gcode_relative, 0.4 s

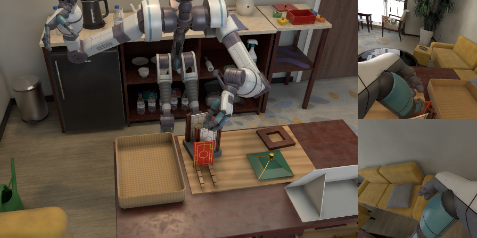R 393 -653 1257, 75 32 -58, 18 -94 -29, 119, tips 21 -14 152, 30 130 154, 6 130 155. L 853 -19 1023, 10 -66 -74, -99 -13 -1, 14, tips 21 -40 153, 33 -75 155, 9 -75 154. Base. Camera 2075 -375 2015, -78 14 -61, 17 99 1

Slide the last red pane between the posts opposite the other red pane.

T2 G91 G1 X20.5 Y-11.7 Z-38.3 A5.4 B1.3 C-5.9 S13.9
